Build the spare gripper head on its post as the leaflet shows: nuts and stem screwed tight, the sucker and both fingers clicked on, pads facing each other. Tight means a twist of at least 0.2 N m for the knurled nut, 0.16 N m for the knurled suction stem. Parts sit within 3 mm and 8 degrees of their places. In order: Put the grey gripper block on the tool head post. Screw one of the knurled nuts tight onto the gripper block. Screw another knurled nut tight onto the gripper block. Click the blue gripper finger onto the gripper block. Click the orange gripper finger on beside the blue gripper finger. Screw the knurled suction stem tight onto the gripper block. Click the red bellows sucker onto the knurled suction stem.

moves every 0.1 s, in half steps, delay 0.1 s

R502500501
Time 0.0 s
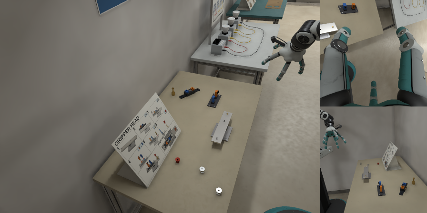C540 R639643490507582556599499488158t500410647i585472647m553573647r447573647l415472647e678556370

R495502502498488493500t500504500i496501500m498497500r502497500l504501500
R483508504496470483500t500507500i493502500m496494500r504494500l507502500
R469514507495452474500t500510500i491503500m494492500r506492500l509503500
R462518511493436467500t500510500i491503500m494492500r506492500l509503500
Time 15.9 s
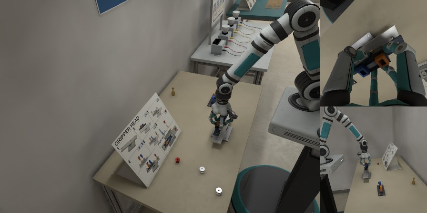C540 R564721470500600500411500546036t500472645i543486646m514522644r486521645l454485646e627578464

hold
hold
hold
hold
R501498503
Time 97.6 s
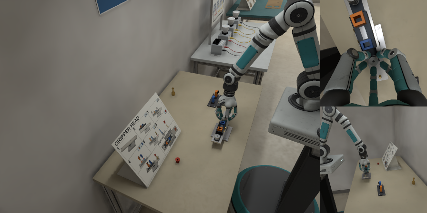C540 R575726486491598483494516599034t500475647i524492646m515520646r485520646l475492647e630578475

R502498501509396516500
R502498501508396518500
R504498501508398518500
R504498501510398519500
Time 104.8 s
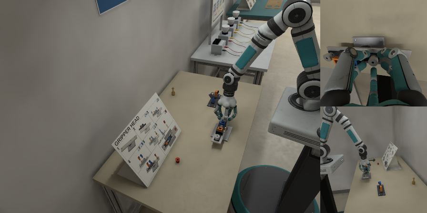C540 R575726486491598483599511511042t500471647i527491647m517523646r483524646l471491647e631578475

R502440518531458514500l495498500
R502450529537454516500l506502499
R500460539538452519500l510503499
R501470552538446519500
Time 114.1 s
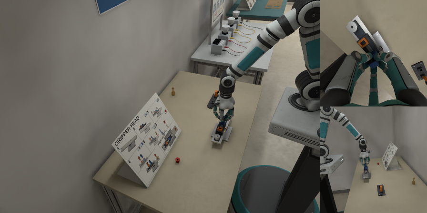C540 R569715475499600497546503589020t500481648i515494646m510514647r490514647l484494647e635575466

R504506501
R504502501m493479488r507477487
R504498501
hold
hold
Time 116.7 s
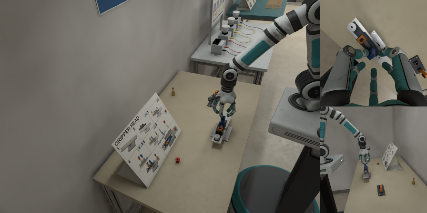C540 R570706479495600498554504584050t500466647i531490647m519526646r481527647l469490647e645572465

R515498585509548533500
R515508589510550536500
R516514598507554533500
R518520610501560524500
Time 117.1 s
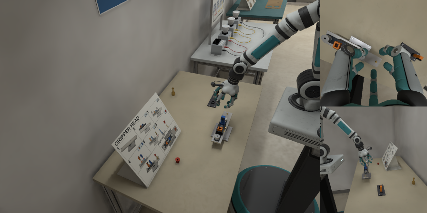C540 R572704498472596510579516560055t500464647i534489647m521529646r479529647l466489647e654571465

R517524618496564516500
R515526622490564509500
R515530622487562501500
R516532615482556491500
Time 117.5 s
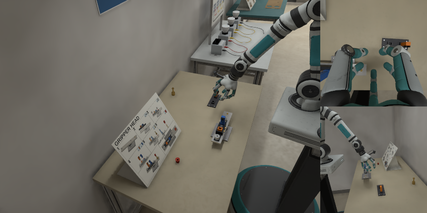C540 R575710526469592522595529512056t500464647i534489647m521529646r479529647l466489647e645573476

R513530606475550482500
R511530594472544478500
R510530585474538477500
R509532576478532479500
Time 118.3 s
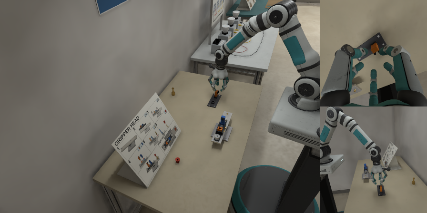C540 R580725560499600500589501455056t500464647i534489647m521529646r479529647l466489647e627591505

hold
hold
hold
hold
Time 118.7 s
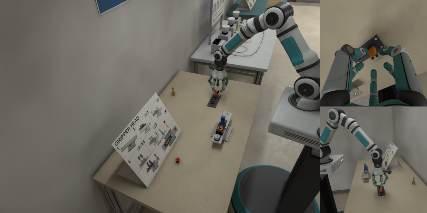C540 R580726561500600500588500453056t500464647i534489647m521529646r479529647l466489647e627591506

R499514502500498500500t500502500i497501500m499499500r501498500l502501500
R499528504t500505500i496502500m497496500r503496500l505502500
R499532504500498500500
R499528502t500503499i495502498m497496499r503496499l505501499
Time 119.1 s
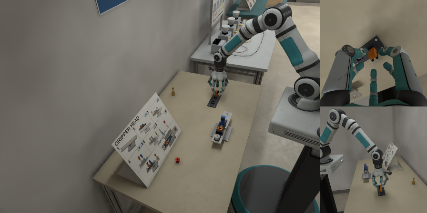C540 R580729562500600500588500453052t500466647i532490647m520528646r480528647l467490647e625593507

R503524499t500508497i488504495m493491496r507490496l512504495
R503518499t500501500i498500500m499499500r501499500l502500500
R503510499t500503501i498500501m499498501r501499501l502501501
Rt500504502i498501502m499498502r501498502l502501502
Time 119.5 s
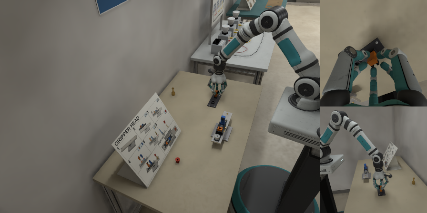C540 R579735562500600500589500454038t500472645i524492645m516522645r485521645l475492645e623597510

Rt500509501i493503501m496494501r504494501l507502501
Rt500511500i490503500m494492500r506491500l510503500
Rt500511500i489503500m493490500r507490500l511504500
Rt500501500i495501500m497496500r501499500l505502500
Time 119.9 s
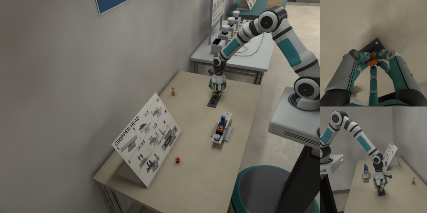C540 R579735562500600500589500454025t500481647i518494647m512517647r487517648l482494647e623596510

Rt500505497i496501497m497495497r504494496l505501497
Rt500512493i487504491m491487490r509486490l514504491
Rt500518489i479507485m487481485r514480485l522507485
Rt500520488i477507485m486479484r514479484l523508484
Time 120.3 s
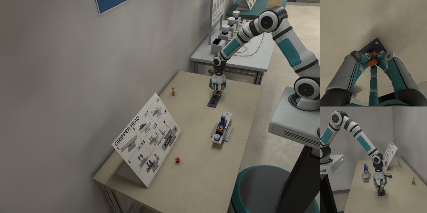C540 R579736562500600500589500454022t500481647i516495646m510516647r489516647l483494647e623597510

Ri478507486m488480486r512479486
Rt500518489m489480486l523506485
hold
hold
R501468498502498501500
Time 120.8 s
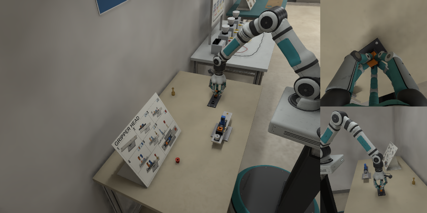C540 R579736562500600500589500454020t500482647i516495646m509516646r491516646l484495646e623597510

R501436496504496501500m490480486r510479486
R501412481508488507500
R498402465515482512500
R495406447523476518500t500519489m491479487r509479486
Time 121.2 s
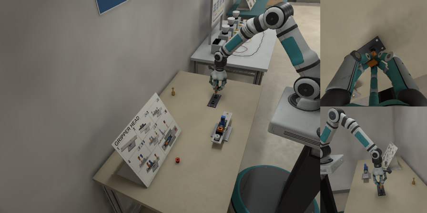C540 R579724560497600503591504458020t500481647i516495646m509515646r490515646l484495646e628589503

R494420433526472521500
R493434424527470523500
R493442418526468521500
R491446407523462518500
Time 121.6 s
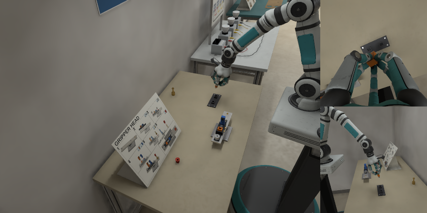C540 R577706547480596520595524479020t500481647i516495646m510515646r490515646l484495646e642576483

R486450396521458512500
R487458390515454506500i478506486m492479487r508478487
R485464387509452499500
R484472385507450494500
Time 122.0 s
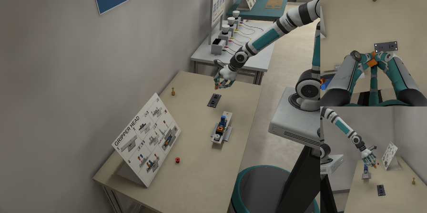C540 R574695525464590527593533514020t500481647i516495646m510515646r490515646l484495646e657570466

R483480382505446491500
R481488383500446483500
R479496387496448473500
R479504398493450467500
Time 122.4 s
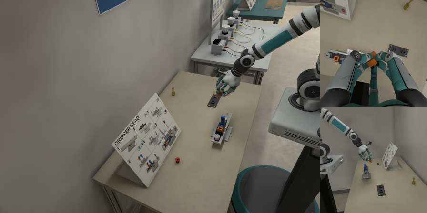C540 R570691500463591517583525550020t500481647i516495646m510515646r490515646l484495646e667570460

R481512405492454465500m493479487r507478487
R482524407493456463500
R483536410495456464500
R484550423496462471500
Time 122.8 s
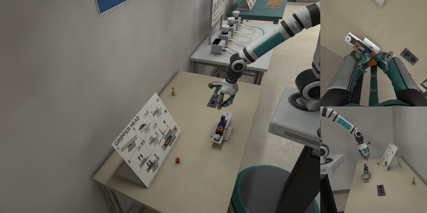C540 R566694478484599504565508576021t500481647i516495646m510515646r490515646l484494646e656570462

R488560442497470480500
R496558466496482488500
R501548487497492497500
R503526499t500520489m494479488r506478488l523507484
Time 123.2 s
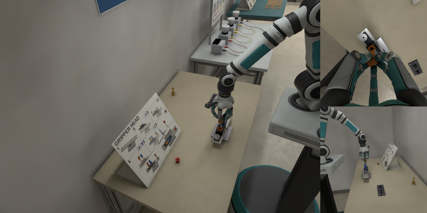C540 R564706464500600501547500588021t500481647i516495646m510515646r490515646l484494646e639574462

hold
R504498501500500500500
hold
hold
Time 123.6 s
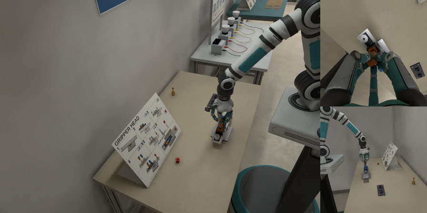C540 R564709464500600500546500589021t500481647i516495646m510515646r490515646l484494646e636574462

hold
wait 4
R504502501497500501500t500521488m495479489r505478488l524507484
R506506502495500502500
R506508502495500502500
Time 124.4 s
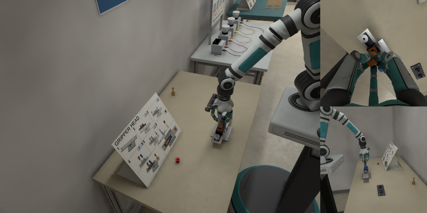C540 R564710464499600499546501589021t500481647i516495646m511515646r490515646l484494646e636574462

R504508501
R502508501
R502508501
R502506501
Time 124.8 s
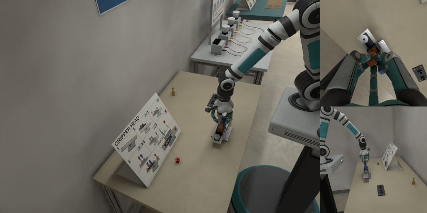C540 R564712464499600497546503589021t500481647i516495646m511515646r490515646l484494646e635575463

R504506501
R504508501
R502508501r504478489
R502508501
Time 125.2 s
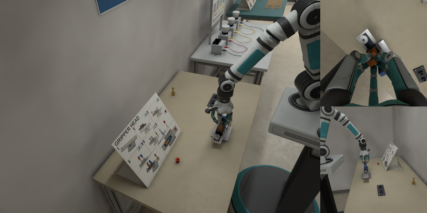C540 R564714464499600497546503589021t500481647i516495646m511515646r489515646l484494646e633575463

R502506501
R504506501
R504508500
R504508500m496479488
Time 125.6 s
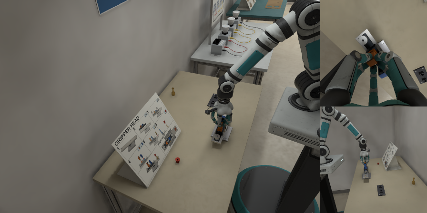C540 R564716464498600497546503589021t500481647i516495646m511515646r489515647l484494646e632576463

hold
R502504501
R502500501
R504498500
hold
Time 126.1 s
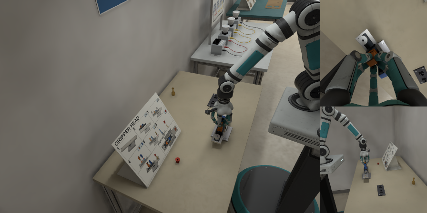C540 R564715465499600497546503589021t500481647i516495646m511515646r489515647l484494646e632576463

hold
Rt500511494i488503494m497490495r503490495l513504493
Rt500501500i499500500m499500500r500499500l501500500
R502498501t500499500i501500500m501500500r499500500l499500500
Rm501500500r499500500
Rt500500499i500500499m501500499r499500499l500500499
Rt500499499i501500499l500500499
Rt500495499i504498499m503503499r496504499l496498499
Rt500492499i508497500m506506500r494506500l491497500
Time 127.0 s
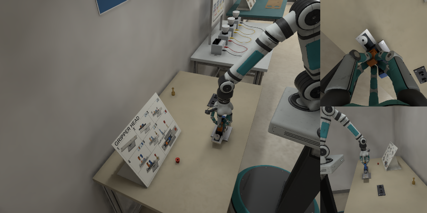C540 R564715464499600497546503589026t500478647i518494646m512517646r489517647l482494647e632576463

Rt500495499m505506500r494506500l492498500
Rt500498500i504499501m502503501r498503501l496499501
Rt500501500r500501500
hold
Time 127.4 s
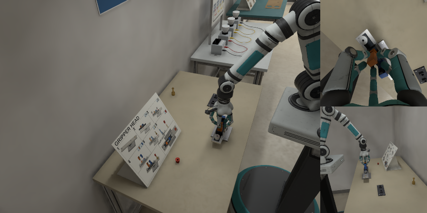C540 R564715464499600497546503589039t500472646i525492646m516522647r484523647l474491647e632576463

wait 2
R503468503500496500500t500496500i504499500m502503500r498503500l496499500
R500440511501490503500t500493500i507498500m504506500r496506500l493498500
R486436542504484512500t500492500i508497500m505507500r495506500l492498500
R474452574508478523500i506498500
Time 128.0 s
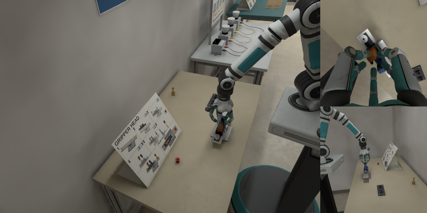C540 R564709465498600498543503590045t500469646i528491646m518524647r482525646l472491647e637574463

R469470587513474528500l497499500
R470486585518474532500
R468494582521472534500
R468496584526468532500
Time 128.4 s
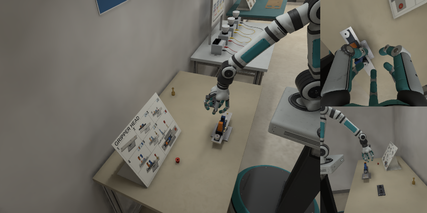C540 R557702483478598504525502597055t500464646i534489647m521529647r479529646l466489647e644572465

R464500593533460526500
R460504605538454517500
R455506611539452504500
R454506615537448493500
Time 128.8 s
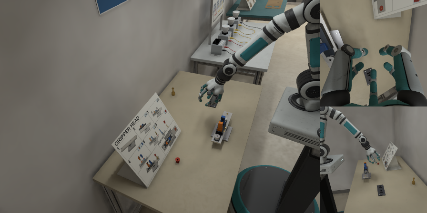C540 R548702503458589515497482598056t500464646i534489647m521529647r479529646l466489647e642573469

R454508615535446486500
R454510615533446481500
R457512608523448473500
R457512601512452464500
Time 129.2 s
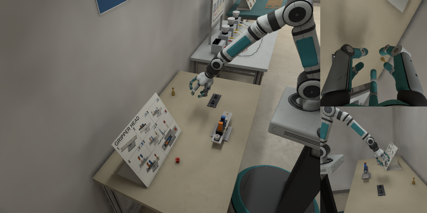C540 R537704527459589521457461582056t500464646i534489647m521529647r479529646l466489647e629579479

R460510592504456463500
R466512583497458463500
R469512574493464467500
R471512570490468470500
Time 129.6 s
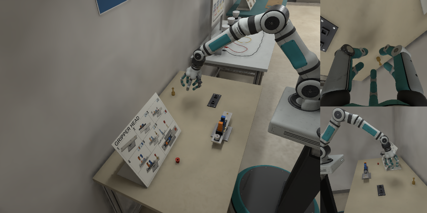C540 R529707548479597513423475559056t500464646i534489647m521529647r479529646l466489647e615592493

R472514566490470475500
R473518565492474482500
R477520555492476486500
R483524543495480492500
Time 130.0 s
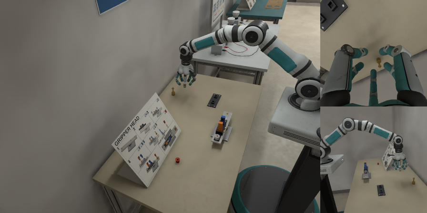C540 R523711562496600503409495541056t500464646i534489647m521529647r479529646l466489647e603611505

R490524531499486497500
R497512514
hold
hold
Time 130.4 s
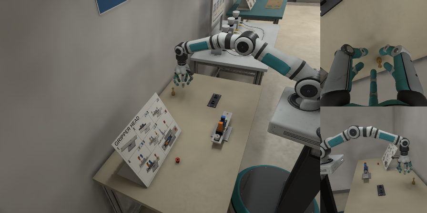C540 R520716569500600500405500531056t500464646i534489647m521529647r479529646l466489647e599624510

R500498500500498500500
R502500501
hold
B502500500
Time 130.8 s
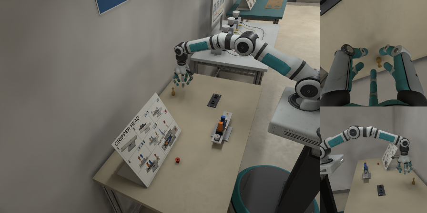C540 R520716569500600500405500530056t500464646i534489647m521529647r479529646l466489647e598624510

B509500500
B520500500
B529500500
B534500500
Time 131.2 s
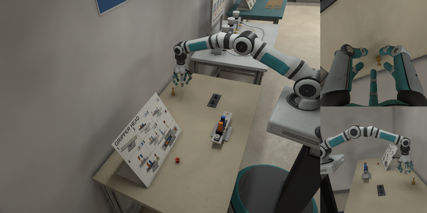C540 R517715571500600500405500530056t500464646i534489647m521529647r479529646l466489647e595624513

B534500500
B528499500
B517499500
hold
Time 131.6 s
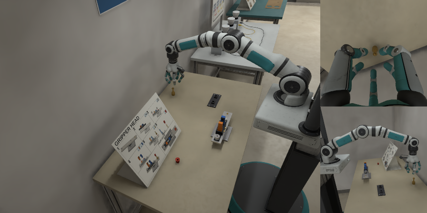C540 R504716580501600500405501530056t500464646i534489647m521529647r479529646l466489647e583623521

hold
R503496497
hold
hold
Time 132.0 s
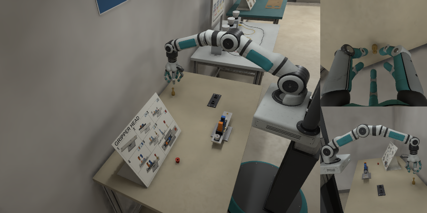C540 R504715580500600500405500530056t500464646i534489647m521529647r479529646l466489647e583624521

hold
hold
R502520501
R499544502
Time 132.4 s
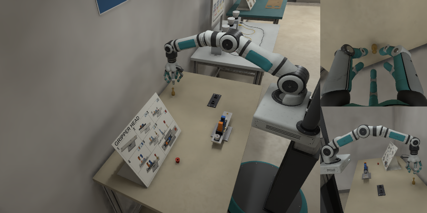C540 R504716580500600500405500530056t500464646i534489647m521529647r479529646l466489647e582625522

R499548502
R499534502
R502516501
hold
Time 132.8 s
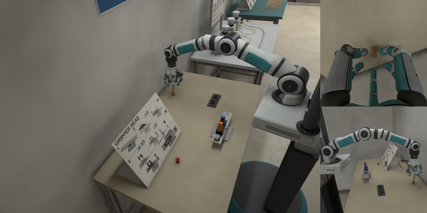C540 R503725580501600500405501530056t500464646i534489647m521529647r479529646l466489647e581629523

hold
hold
hold
R500516500499516502500t500503500i497501500m498497500r502498500l504501500
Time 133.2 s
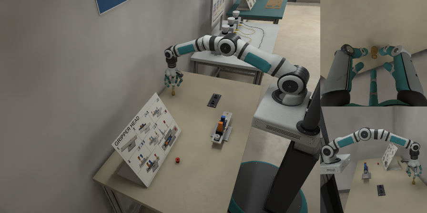C540 R503725580500600500405500530056t500464646i534489647m521529647r479529646l466489647e581629523

R497536501499530502500t500504500i495502500m497496500r503497500
R497552501500526500500t500504500m497496500r503497500l504501500
R500558500500514500500t500503499i495502498m497496498r503496498l505502498
R503554499t500500501i499500500m499499500r500499500l501501500
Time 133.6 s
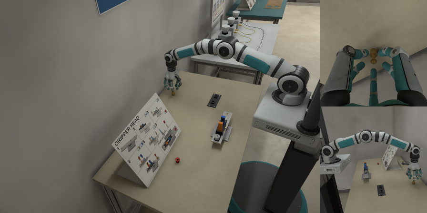C540 R502734581500600500411500545048t500468646i530490647m519526647r481526646l470490647e580634524

R504544500501502503500t500502500i497501499m498497499r502498499l504501499
R504534501t500505498i492502497m495493497r505494497l508503497
R504524501t500502500i499500501m500499501r501499501l501500501
R503512499500500500500t500504500i498501501m499498501r501498501l501500501
